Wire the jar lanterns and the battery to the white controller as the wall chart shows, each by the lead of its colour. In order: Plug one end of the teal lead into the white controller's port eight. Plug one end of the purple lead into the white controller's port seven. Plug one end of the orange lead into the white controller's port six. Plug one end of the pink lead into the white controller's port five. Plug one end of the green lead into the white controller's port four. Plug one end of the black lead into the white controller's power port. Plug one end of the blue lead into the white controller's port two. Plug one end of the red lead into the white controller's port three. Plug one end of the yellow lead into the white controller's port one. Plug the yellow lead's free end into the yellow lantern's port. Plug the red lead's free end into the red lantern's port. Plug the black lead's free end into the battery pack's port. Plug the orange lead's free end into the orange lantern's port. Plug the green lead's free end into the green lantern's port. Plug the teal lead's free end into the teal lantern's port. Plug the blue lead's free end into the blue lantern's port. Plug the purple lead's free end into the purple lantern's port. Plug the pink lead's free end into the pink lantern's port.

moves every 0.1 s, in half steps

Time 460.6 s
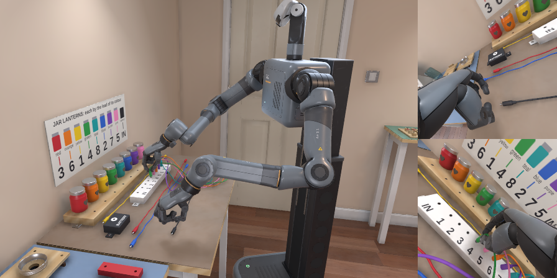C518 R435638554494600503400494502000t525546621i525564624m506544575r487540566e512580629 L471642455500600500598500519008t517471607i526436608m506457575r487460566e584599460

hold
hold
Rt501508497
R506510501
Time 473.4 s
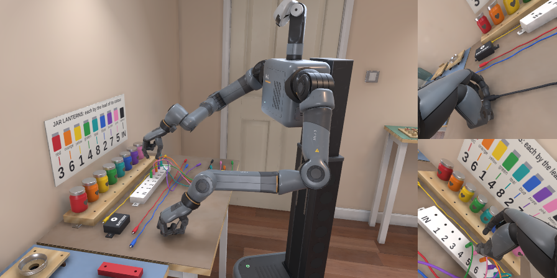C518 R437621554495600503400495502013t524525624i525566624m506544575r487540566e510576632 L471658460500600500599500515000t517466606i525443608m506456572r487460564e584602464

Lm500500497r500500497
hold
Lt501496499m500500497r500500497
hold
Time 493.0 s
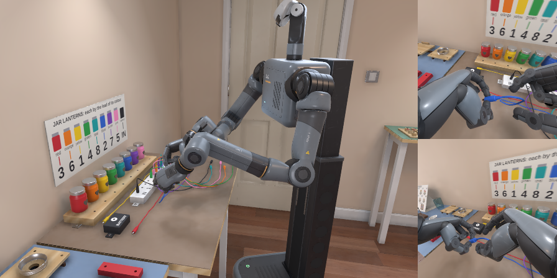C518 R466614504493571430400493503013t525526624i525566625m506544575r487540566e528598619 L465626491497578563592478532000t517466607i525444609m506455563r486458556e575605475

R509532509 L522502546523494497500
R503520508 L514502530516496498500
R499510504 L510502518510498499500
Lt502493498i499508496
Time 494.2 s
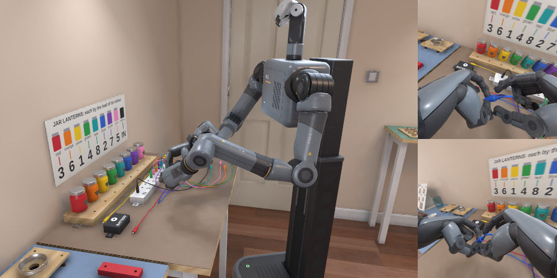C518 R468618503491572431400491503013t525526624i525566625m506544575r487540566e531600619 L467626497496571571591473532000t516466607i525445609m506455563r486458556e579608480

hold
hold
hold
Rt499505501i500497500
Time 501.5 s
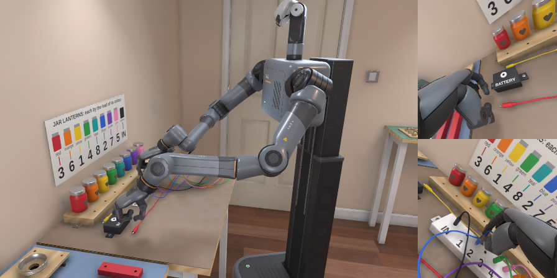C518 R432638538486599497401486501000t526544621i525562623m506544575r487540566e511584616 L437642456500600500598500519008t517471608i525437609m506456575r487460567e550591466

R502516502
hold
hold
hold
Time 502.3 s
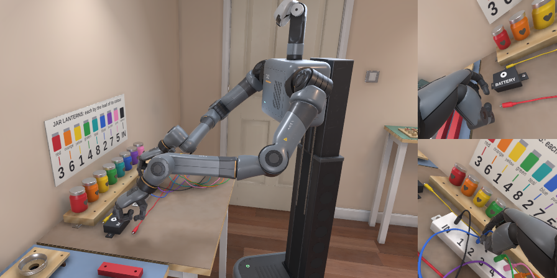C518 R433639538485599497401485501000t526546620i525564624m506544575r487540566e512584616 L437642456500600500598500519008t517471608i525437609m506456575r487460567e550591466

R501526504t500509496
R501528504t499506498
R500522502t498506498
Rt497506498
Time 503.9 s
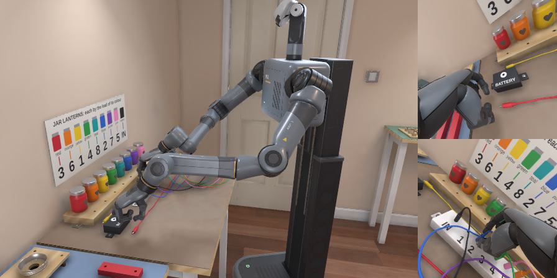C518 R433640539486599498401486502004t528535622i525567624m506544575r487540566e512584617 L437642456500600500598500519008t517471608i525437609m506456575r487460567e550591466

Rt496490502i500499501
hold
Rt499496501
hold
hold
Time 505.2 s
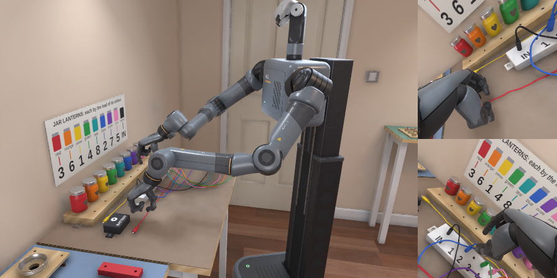C518 R433622539486599498401486501013t524525624i525566625m506544575r487540566e508579620 L443650483517599498598483495005t517469608i525438609m506456575r487460567e548593473

L505534523501510492500
R500500500 L503526508501506496500
L502514502500504498500
hold
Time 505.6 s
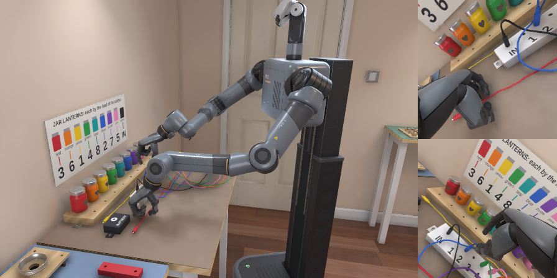C518 R433622539486599498401486501013t524525624i525566625m506544575r487540566e508579620 L444656486520598497597479490006t517470608i525438609m506456575r487460567e546592475

hold
L500500500
L500502500
L500504500
L500504500
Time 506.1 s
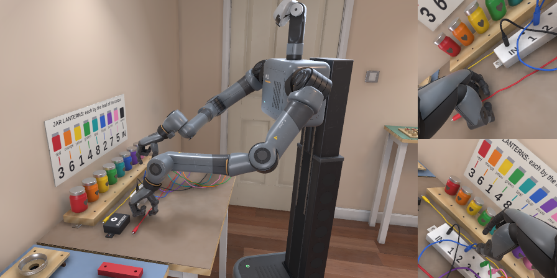C518 R433622539486599498401486501013t524525624i525566625m506544575r487540566e508579620 L444656486521598497597479490006t517470608i525438609m506456575r487460567e545592475

L500504500
L500506500
L500500500
Li500499500
hold
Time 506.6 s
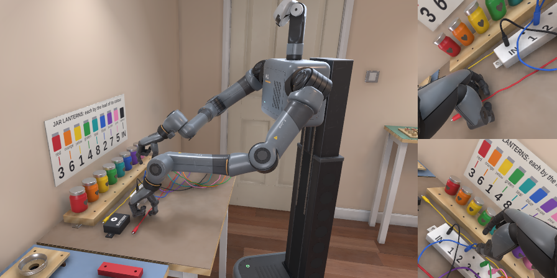C518 R433622539486599498401486501013t524525624i525566625m506544575r487540566e508579620 L444656486520598497597479489006t517470608i525438609m506456575r487460567e545592475

hold
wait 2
L512500500
L524498499
L531500498
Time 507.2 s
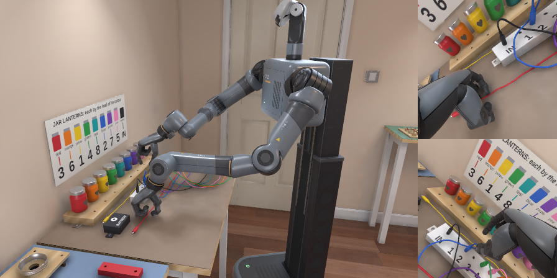C518 R433622539486599498401486501013t524525624i525566625m506544575r487540566e508579620 L447656486520598497597479489006t517470608i525438609m506456575r487460567e548594474

L532500501
L532500501
L532500501
L532500501
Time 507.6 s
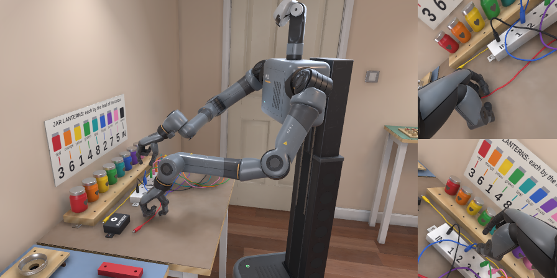C518 R433622539486599498401486501013t524525624i525566625m506544575r487540566e508579620 L454656486520598497597479490006t517470608i525438609m506456575r487460567e555597472

L533500499
L531502498
L526498500
L514486498
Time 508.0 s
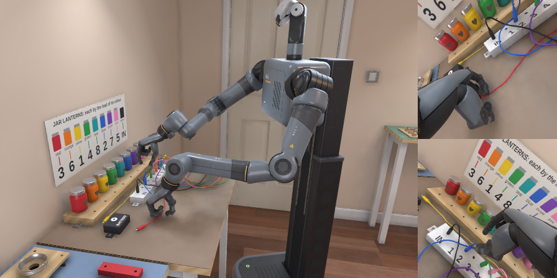C518 R433622539486599498401486501013t524525624i525566625m506544575r487540566e508579620 L460656486520598497597479489006t517470608i525438609m506456575r487460567e561599470

L501472492
L483460475
L472458456500502502500
L463466436503504510500
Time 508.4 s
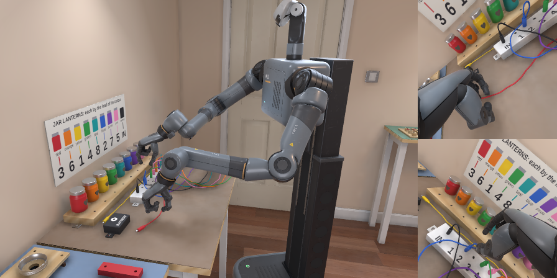C518 R433622539486599498401486501013t524525624i525566625m506544575r487540566e508579620 L456648479519598497598481489006t517470608i525438609m506456575r487460567e559597468

L456476425504506517500
L456482425503508519500
L459484432503508519500
L467488445504506517500
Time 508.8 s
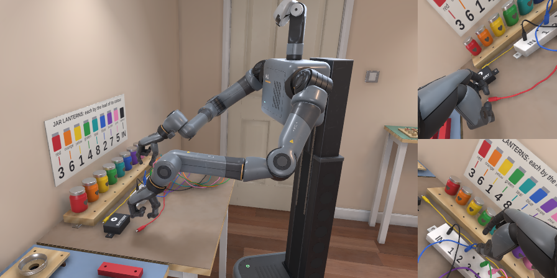C518 R433622539486599498401486501013t524525624i525566625m506544575r487540566e508579620 L446644463506600499598494483006t517470608i525438609m506456575r487460567e556593463

L476488456502504512500
L484490469501502508500
L489492480
L495496491500500502500
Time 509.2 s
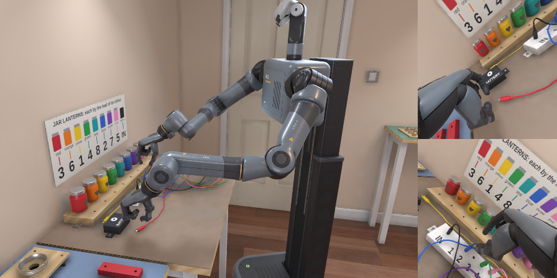C518 R433622539486599498401486501013t524525624i525566625m506544575r487540566e508579620 L443643457501600500598499481006t517470608i525438609m506456575r487460567e554590461

hold
hold
L499518510500502502500
L495536520500504502500
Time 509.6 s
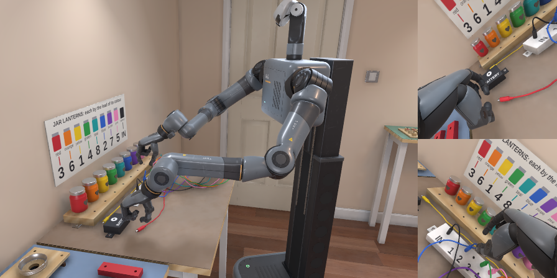C518 R433622539486599498401486501013t524525624i525566625m506544575r487540566e508579620 L443644458500600500598500481006t517470608i525438609m506456575r487460567e554590461

L493544521500506500500
L493542519500506500500
L496536514500504500500
L499528508
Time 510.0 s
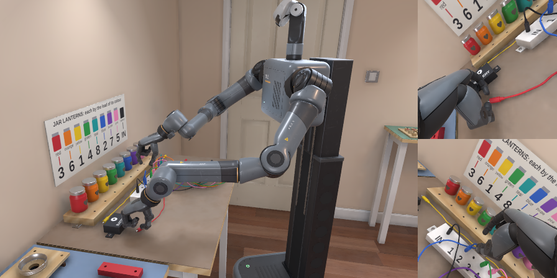C518 R433622539486599498401486501013t524525624i525566625m506544575r487540566e508579620 L441653462500600500597500477006t517470608i525438609m506456575r487460567e552591464

L499520504500502502500
L500516500
L502510498
L505508497
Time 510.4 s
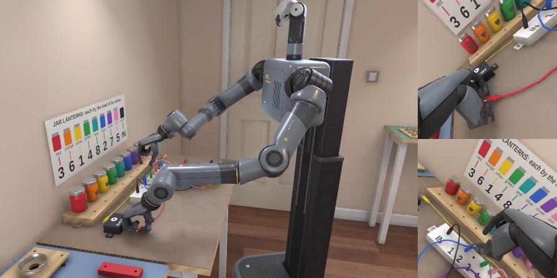C518 R433622539486599498401486501013t524525624i525566625m506544575r487540566e508579620 L442657462499600500597501476006t517470608i525438609m506456575r487460567e551591465

L505508497
L500508498
L500506502
hold
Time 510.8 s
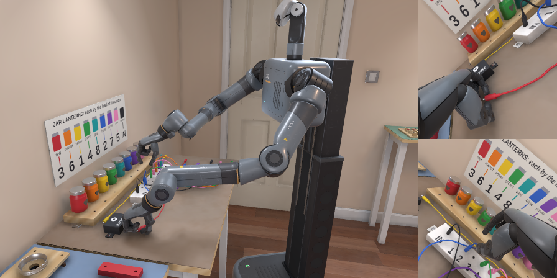C518 R433622539486599498401486501013t524525624i525566625m506544575r487540566e508579620 L442658462499600500597501476006t517470607i525438609m506456575r487460567e551591465

hold
hold
Lt500497500i500503500
L500504500t500496500i500505500
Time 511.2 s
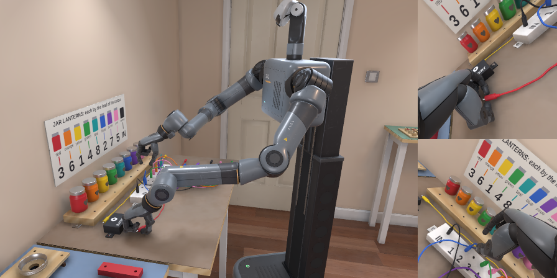C518 R433622539486599498401486501013t524525624i525566625m506544575r487540566e508579620 L442658462499600500597501476004t517468607i525439609m506456575r487460567e551591465

hold
Li500505500
Lt500502500i500501500
Lt500499499i500502499m500500498r500500498
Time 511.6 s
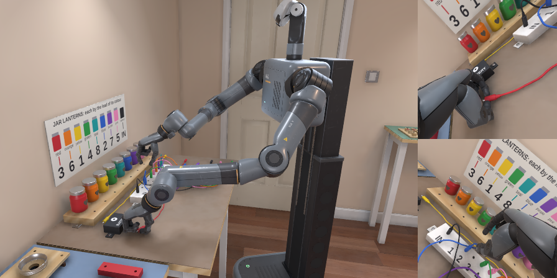C518 R433622539486599498401486501013t524525624i525566625m506544575r487540566e508579620 L442658462499600500597501476001t517467607i525442609m506456575r487460567e551591465

Lt501497499i500503498m500500497r500500497
hold
Lt501496499i500503499m500500497r500500497
Li500503499m500500497r500500497
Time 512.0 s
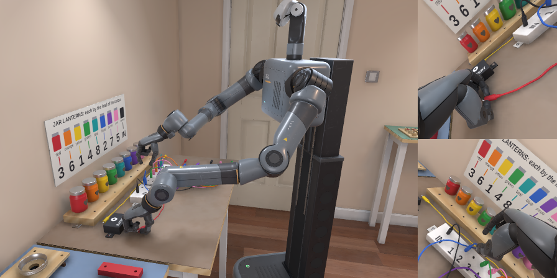C518 R433622539486599498401486501013t524525624i525566625m506544575r487540566e508579620 L442658462499600500597501476000t517466606i525443608m506456572r487460563e551591466

Lm500500497r500500497
Lm500500497r500500497
hold
Li500504499m500500497r500500497
hold
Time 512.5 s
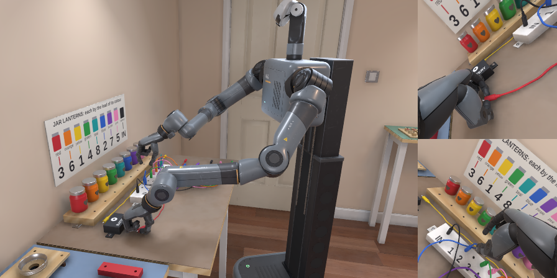C518 R433622539486599498401486501013t524525624i525566625m506544575r487540566e508579620 L442658462499600500597501476000t517466607i525443608m506456567r487460559e551591466

Lm500500497r500499498
hold
L502500500t501495499i500504498m500499498r500499499
L502484500t501493498i500506497m500499498r500499499
L502464502r500499499
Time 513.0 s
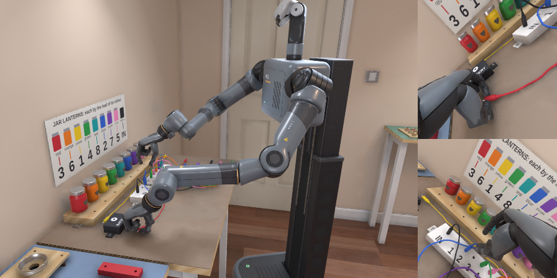C518 R433622539486599498401486501013t524525624i525566625m506544575r487540566e508579620 L442657462499600500597501476000t517466607i525443608m506455564r487459557e552592465

L503438507t501493497i499507497r500499499
R504496499498500500500 L508424511502500498500
R516488486490500499500 L514422518507496497500
R528482472480498499500 L519428523513490496500t502493497
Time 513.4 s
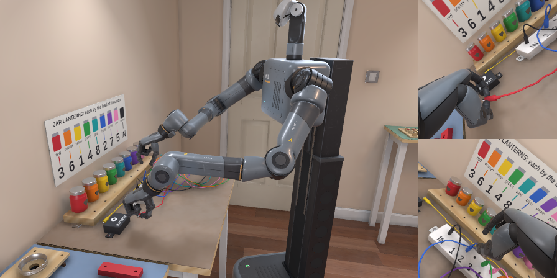C518 R434621537486599495401486502013t524525624i525566625m506544575r487540566e509580620 L443642464500600502597500477000t517465607i525444609m506455563r486458556e555592462

R540476459472496498500 L521442525519484495500
R547470452468496497500 L522456527525480491500
R552472447466498497500 L524464530528478490500
R552474447464498499500e522522503 L525472534528476490500
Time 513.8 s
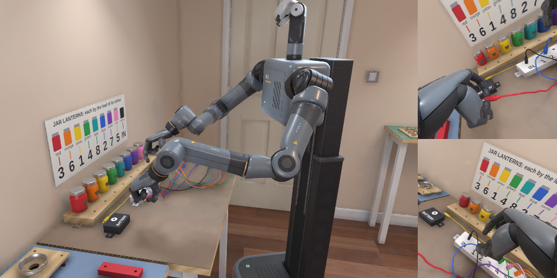C518 R444615527488595472401488502013t524525624i525566625m506544575r487540566e513585622 L448631471504598519600498491000t517465607i525444609m506455563r486458556e559594462

R552476447464496499500 L527478536527478492500
R552480445464496497500 L531484539527478492500
R555484443464496497500 L533488541527478492500
R552488445466496497500 L531492539527478492500
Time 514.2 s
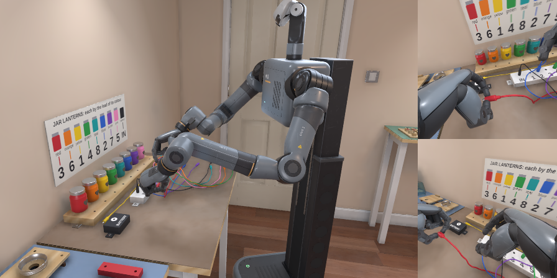C518 R455611514491585448400491503013t524525624i525566625m506544575r487540566e519590621 L455627480504592539599492508000t517465607i525444609m506455563r486458556e565598466

R552498449468496497500 L531496541528478490500
R546510458470498498500e539530493 L533498539528478490500
R538522473478498499500 L535498541527478492500
R526532486486498500500 L533500541527478492500
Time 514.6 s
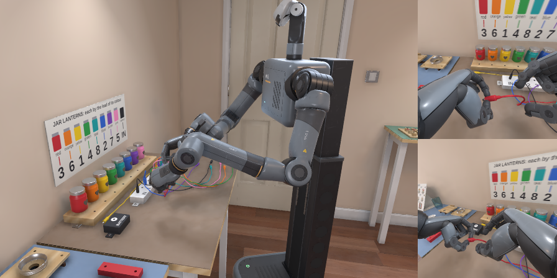C518 R465612504493572431400493502013t524525624i525566625m506544575r487540566e527597619 L462626489501582558596483522000t517465607i525444609m506455563r486458556e572603472

R514534498 L529500536525480491500
R505528505 L526502532521484493500
R499516506 L519502523515488496500
R499508504 L510500514508494497500
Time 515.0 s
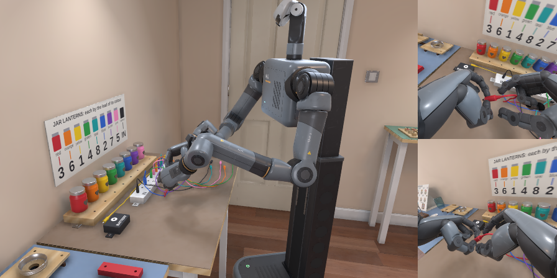C518 R467617505493570429400493502013t524525624i525566625m506544575r487540566e531599620 L467626496497572570592474531000t517465607i525444609m506455563r486458556e579607479

R500502502 L505500507504498499500
L502500502
hold
hold
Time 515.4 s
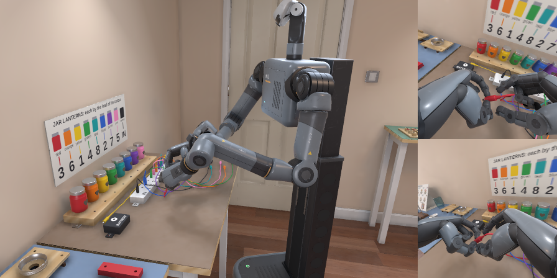C518 R467618505493570429400493502013t524525624i525566625m506544575r487540566e531599620 L467626497496570571591473531000t517465607i525444609m506455563r486458556e579607480

hold
hold
R499502494498498498500
R497502490499496496500
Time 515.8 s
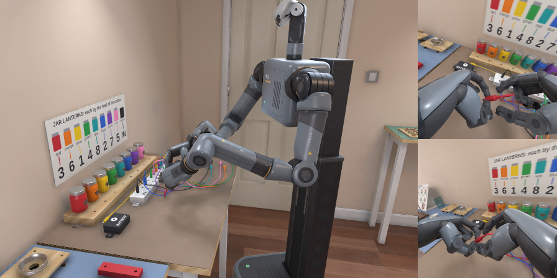C518 R467618504494570429400493502013t524525624i525566625m506544575r487540566e531599620 L467626497497571571591473531000t517465607i525444609m506455563r486458556e579607480

R499502492499496496500
hold
R500500500
hold
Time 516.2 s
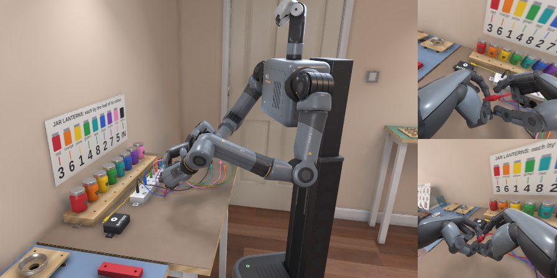C518 R467618503497570428400495500013t524525624i525566625m506544575r487540566e530599620 L467626497497571571591473531000t517465607i525444609m506455563r486458556e579607480

Rt500506500i500497500
Rt499510498i499494498
Rt499511498
Rt500511498i499494498
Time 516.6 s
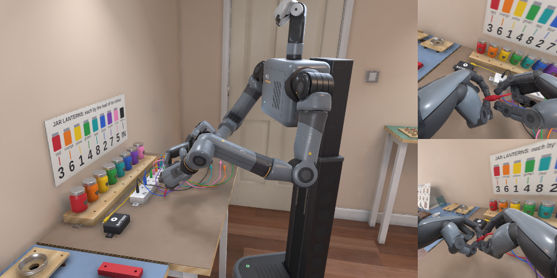C518 R467618503497570428400495500001t523535623i525561623m506544575r487540566e530599620 L467626497497571571591473531000t517465607i525444609m506455563r486458556e579607480

Rt501508498i500494498
Rt501508498i499494498
Rt502509498i500494498
hold
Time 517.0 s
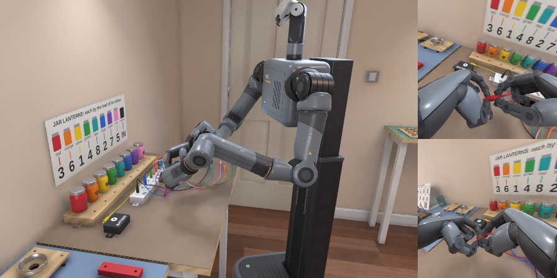C518 R467618503497570428400495500000t524540622i525559622m506544575r487540566e530599620 L467626497497571571591473531000t517465607i525444609m506455563r486458556e579607480

hold
hold
Rt500507498
hold
hold
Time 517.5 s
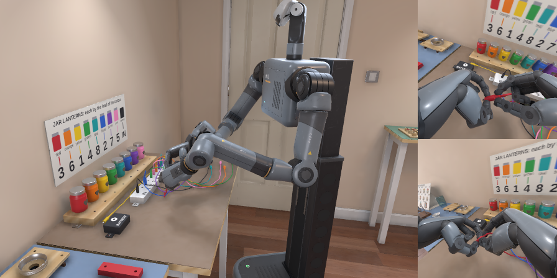C518 R467618503497570428400495500000t524540623i525559623m506544575r487540566e530599620 L467626497497570571591473531000t517465607i525444609m506455563r486458556e579607480

Lt502496499i500504498
Lt500500499i500501500
Lt500501500i500499500
Lt500502500i500498500
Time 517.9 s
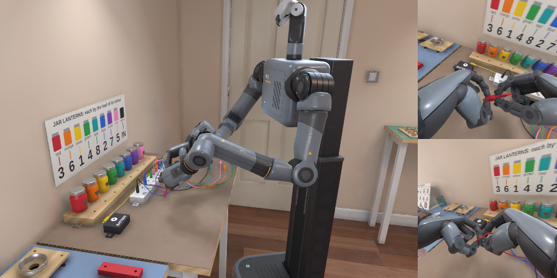C518 R467618503497570428400495500000t524540623i525559623m506544575r487540566e530599620 L467626497497570571591473531001t516466607i525443609m506455563r486458556e579607480

Lt500502500i500498499
Lt500503500i500497500
Lt500504500i500495499m500501504r500501504
Lm500500506r500502506
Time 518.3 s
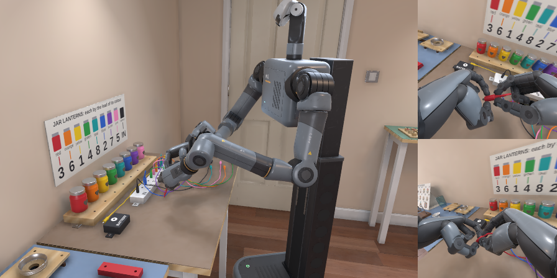C518 R467618503497570428400495500000t524540623i525559623m506544575r487540566e530599620 L467626497497571571591473531005t516469607i525439609m506455564r487458557e579607480

Lt501502501i500497500m500500506r500503507
Lm500500506r500501506
Lm500500505r500500504
Lm500501505r500499503
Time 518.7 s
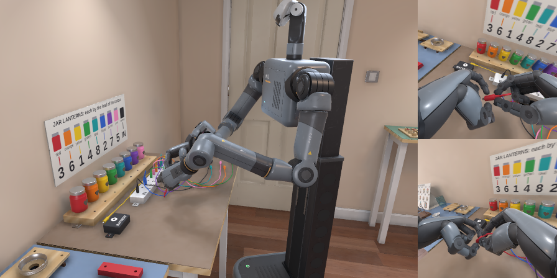C518 R467618503497570428400495500000t524540623i525559623m506544575r487540566e530599620 L467626497497571571591473531008t517471608i525436609m506456572r487460565e579607480

hold
Lr500500501
L501496492
L501490476
